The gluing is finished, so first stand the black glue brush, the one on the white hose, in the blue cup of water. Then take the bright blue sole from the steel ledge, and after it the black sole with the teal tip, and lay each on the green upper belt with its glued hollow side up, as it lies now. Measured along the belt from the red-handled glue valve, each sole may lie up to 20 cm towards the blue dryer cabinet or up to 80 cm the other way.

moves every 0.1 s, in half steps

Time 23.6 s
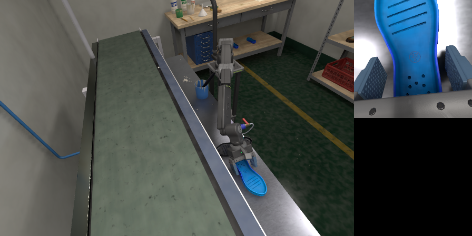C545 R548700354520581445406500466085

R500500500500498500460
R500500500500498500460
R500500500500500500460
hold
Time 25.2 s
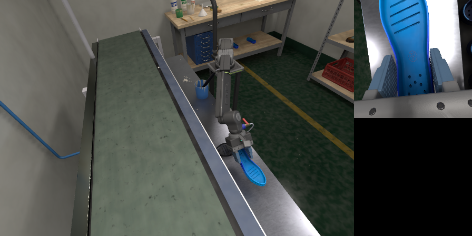C545 R545681358520581444406500467047

R478402532500506500490
R475402533
R472404534501504498500
R471402533501506498500
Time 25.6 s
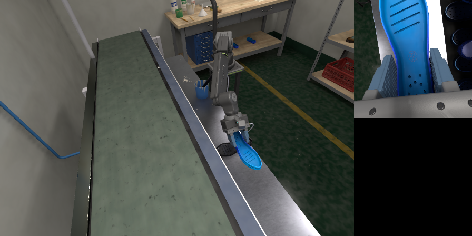C545 R540661365518581444405500470046

R471402531500506500500
R470402531498506499500
R469402532498504499500
R464404533498506499500
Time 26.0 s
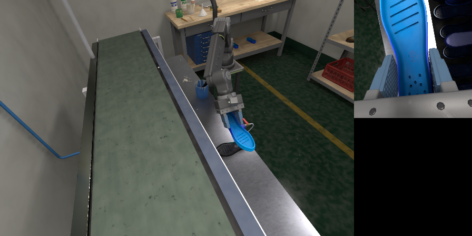C545 R535642371516580442403501474044

R460408533497508501504
R451412533497510501500
R439418535498510499500
R426432536500514500500
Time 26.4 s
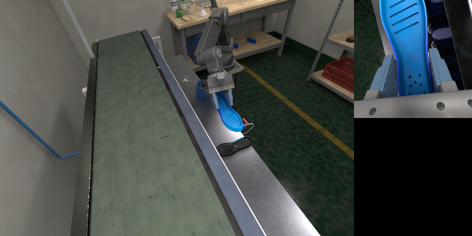C545 R523621380512579440402500481044

R416446534500516500500
R408462532502518501500
R400478531502518501500
R396492530503520499500
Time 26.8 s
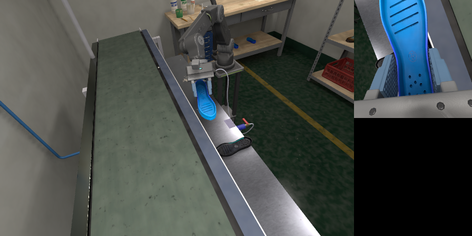C545 R504612387504580440400500493044

R394502529504520500500
R393510526504520500500
R394514524502520501500
R396518525500520500500
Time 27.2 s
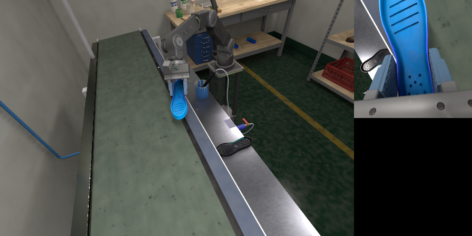C545 R481613393496581442400501508045

R396516525500520500500
R397518528500518500500
R401518527499518502500
R414516524499516502500
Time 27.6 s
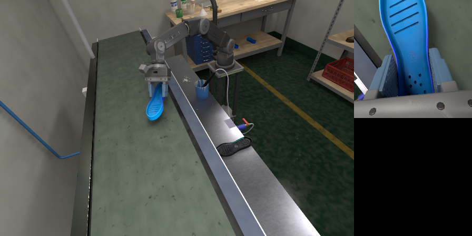C545 R459617398488581443402501522045

R430514520499514502500
R449512517500510500500
R467506512500506500500
R482502506
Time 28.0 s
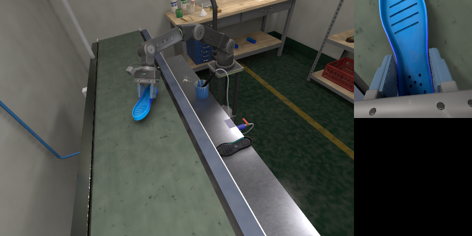C545 R448620402483581444404501529045

R496500500499502502500
hold
hold
R499514497
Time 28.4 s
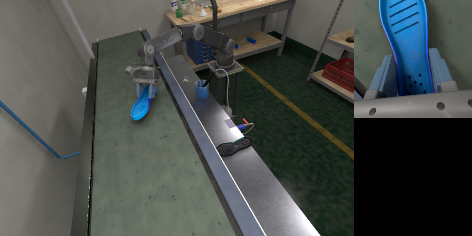C545 R447620402482581444405500530045

R497526497
R496530494
R497524497500500500538
R499516497
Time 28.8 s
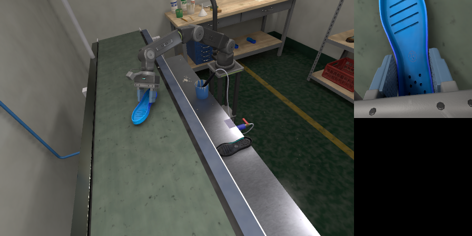C545 R446625402482581444405500530045

hold
hold
hold
hold
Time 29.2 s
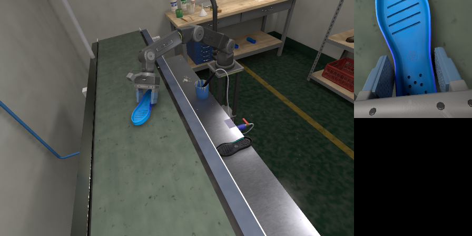C545 R446626401482581444405500530063

hold
hold
hold
hold
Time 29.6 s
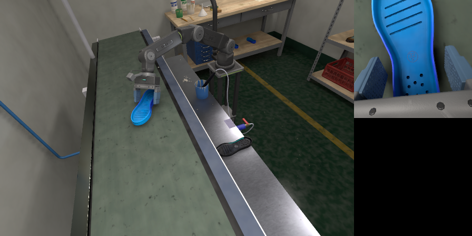C545 R446626401482581444405500530083

R500496500
R502484505
R505470509
R514454513500496500500
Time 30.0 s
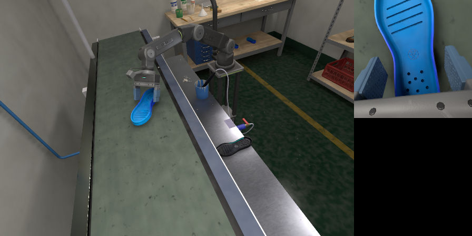C545 R447624402482581444405500530083

R525446513503492499504
R542446509504484502500
R558460501504476502500
R570478493504468502500
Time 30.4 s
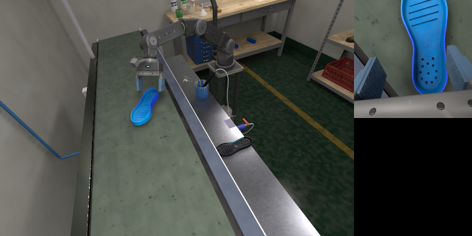C545 R453613404487582444402499522087

R577496487506464502500
R581504484506464502500
R582506487506464502500
R581506489504462502500
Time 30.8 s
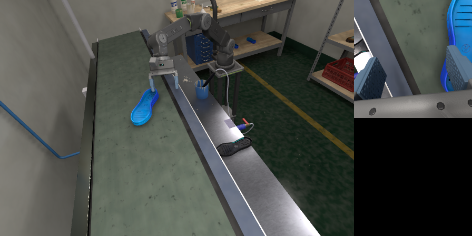C545 R472612401501584445400497492087

R581508489504462502500
R582510491504462502500
R581510493504462502500
R579514493504462502500
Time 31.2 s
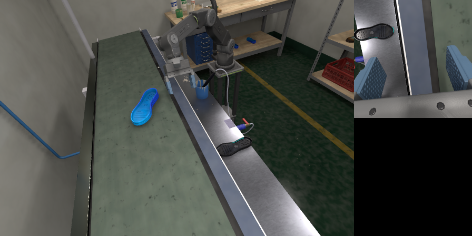C545 R489614399515585450407496465087

R577516492504464502500
R574520495504464502500
R571524496504462502500
R570530495504462502500
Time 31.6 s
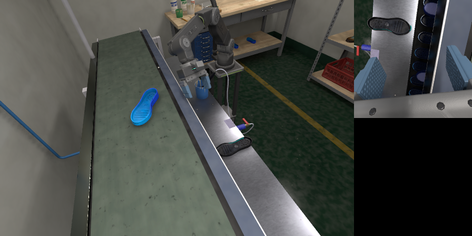C545 R505618398526587458420495440087

R568536494504462502500
R563542494504464502500
R561546494502464501500
R559552495502462501500
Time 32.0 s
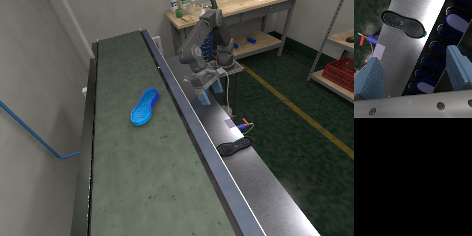C545 R519627396535588468439496421087

R556558496504462502500
R552566496504462502500
R550570495504462502500
R547574496504464502500
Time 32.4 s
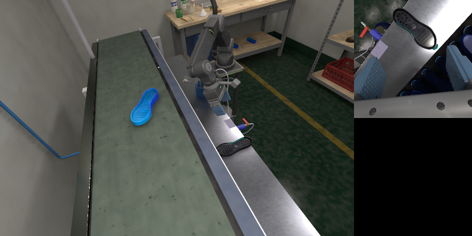C545 R531641395541589482464497407087

R545576495502464501500
R541578496502462501500
R538580497502462501500
R536580496503464499500
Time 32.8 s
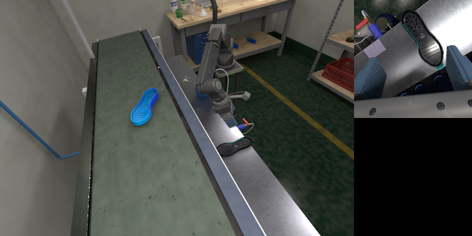C545 R540657394544590495491499400087

R534580497503464499500
R532580496501464498500
R529580497501464498500
R526570500501468498500
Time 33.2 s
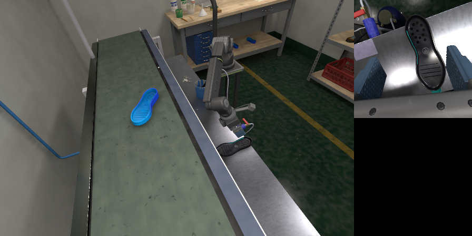C545 R547674394545589508518500402087

R522558500501474498500
R515542500499482497500
R511528500499488497500
R504512500
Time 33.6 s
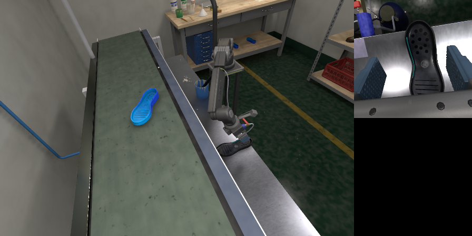C545 R550684394544588515532500405087

R502504501
hold
hold
R498512495500500500492
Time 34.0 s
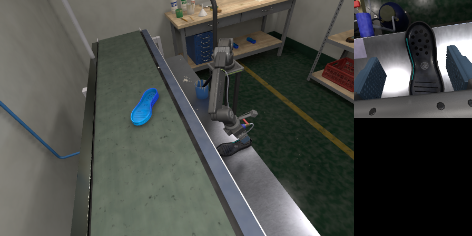C545 R551685394544588515533500406087

R496528490
R496542485
R496548485500502500500
R496546490
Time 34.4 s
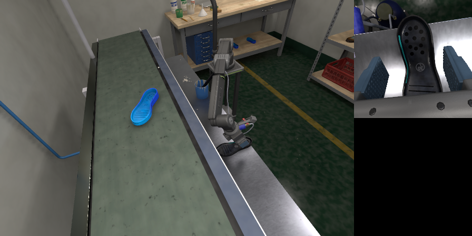C545 R550692391544588515533500406079

R497542492
R500536496
R501528498
R501516498500500500500
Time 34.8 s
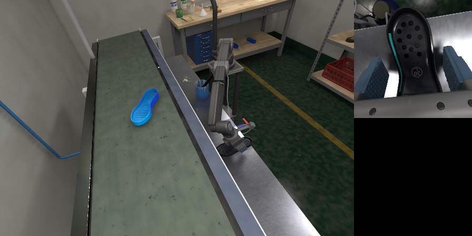C545 R550699390544588515533500405079

hold
hold
R500500500500500500460
R500500500500500500460
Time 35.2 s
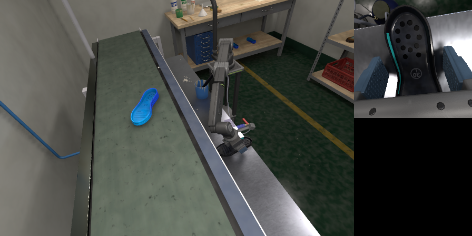C545 R550701390544588515533500405079

R500500500500500500460
hold
hold
R500500500500500500460
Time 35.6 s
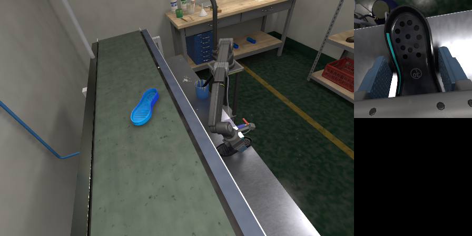C545 R550701390544588515533500405063

R500500500500500500464
hold
hold
hold
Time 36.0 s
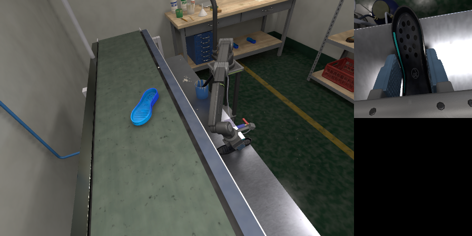C545 R550701390544588515533500405035

R499500502
R498486504
R497468507500502500500
R494446508500506500492
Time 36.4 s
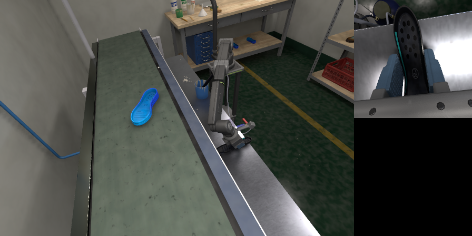C545 R549698391544588515532500405033

R490432513502510501500
R485418520502516501500
R479408528502524501500
R475404537502530501500
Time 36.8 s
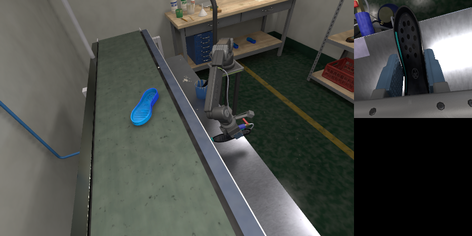C545 R547684394545588511523501403033

R473404543503534499504
R472406545503536499500
R469410543502538501500
R469412541502538501500
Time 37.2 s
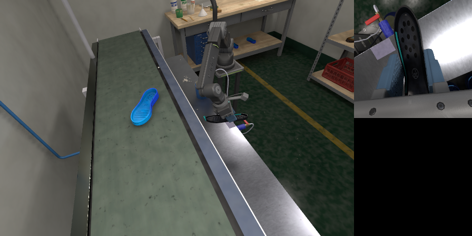C545 R540661404547588499493502400032

R469414541502538501500
R467414542502538501500
R462416543502538501500
R459418541501538503500
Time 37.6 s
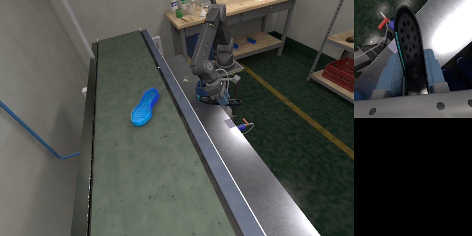C545 R533643413544589486465503406032

R454422541501538503500
R447424543501538503500
R439428541499538502500
R428434541499538502500
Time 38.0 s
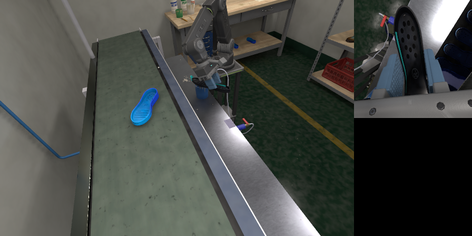C545 R522626422537589474440502420032

R417442543499538502500
R408450543501536503500
R404460542502534501500
R398472539500534500500
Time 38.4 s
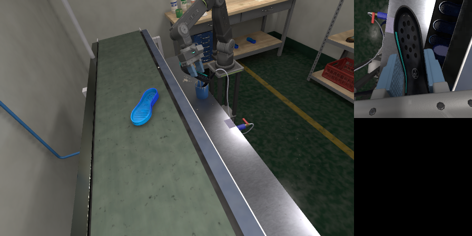C545 R503615432528590465421501439032

R395482538498532499500
R393490537498530499500
R392494534500530500500
R391500532499530502500
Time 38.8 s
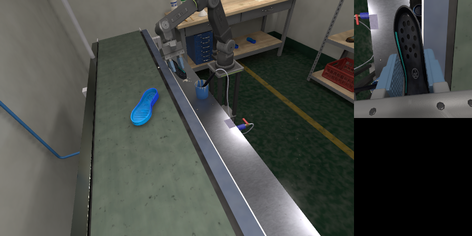C545 R480613440520589459409502459032

R390506529499530502500
R389510526497530501500
R388514522498530499500
R390518518500532500500
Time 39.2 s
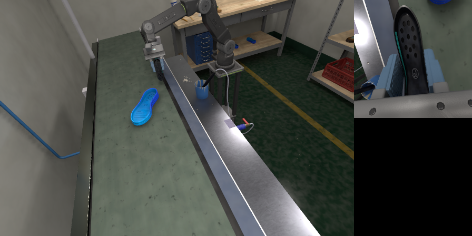C545 R456614445510588454402501480032

R392524515499532502500
R405524509499528502500
R421522506499524502500
R444516504499518502500
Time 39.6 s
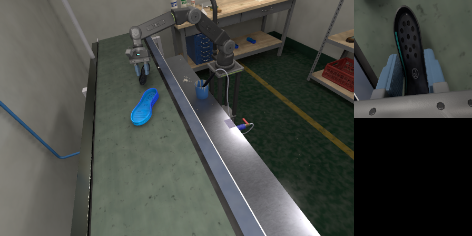C545 R438619448501588453400501499032

R464512504499512502500
R481506503
hold
hold
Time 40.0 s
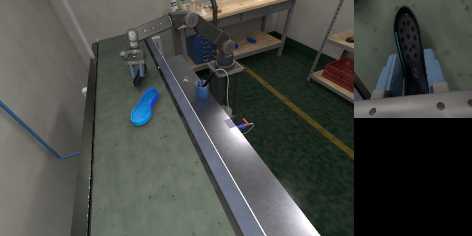C545 R431621449497588453400500506032

hold
R497512497
R495524496
R495530496
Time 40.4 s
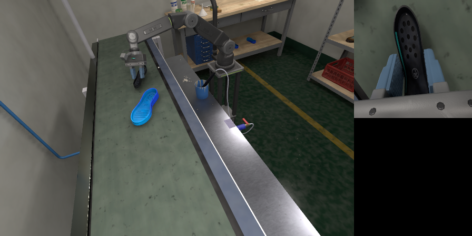C545 R430623448497588453400500506032

R497526497500500500540
R498516499500500500540
R500504500500500500540
R500502500500500500540
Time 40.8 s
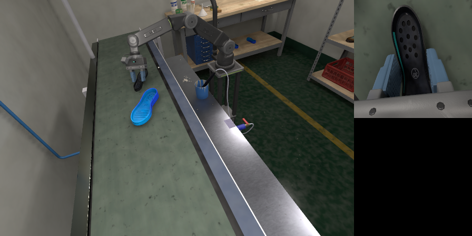C545 R430627448497588453400500506043

R500500500500500500534
hold
hold
hold
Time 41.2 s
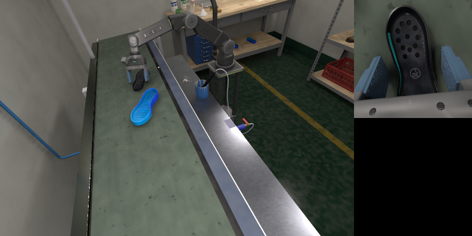C545 R430627448497588453400500506077

R500498500
R501488503
R504474506
R508456512
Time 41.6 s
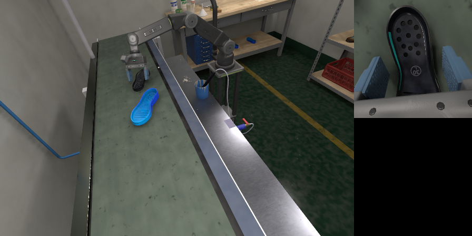C545 R430624448497588453400500506077

R513446516500500500517
R517442520
R525444524
R536446528
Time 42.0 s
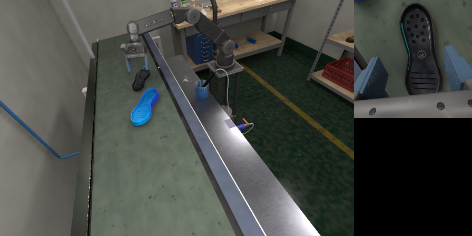C545 R434612453497588453400500506086

R544450534
R546458535
R544468530
R534478521
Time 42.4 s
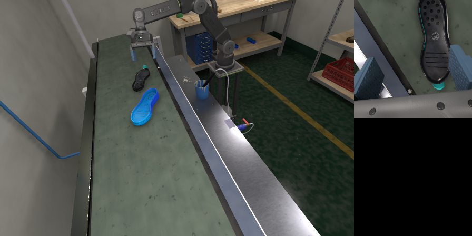C545 R443603459497588453400500506094

R522486516
R511492509
hold
hold
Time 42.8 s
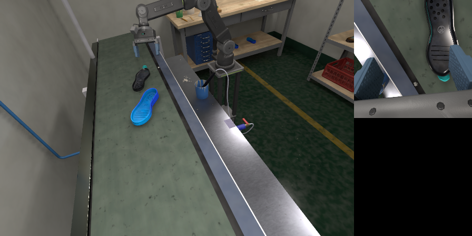C545 R447601462497588453400500506094

hold
hold
hold
hold
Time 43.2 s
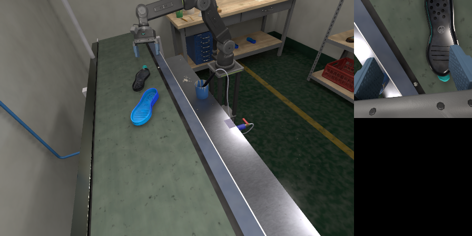C545 R447601462497588453400500506094

hold
hold
hold
hold
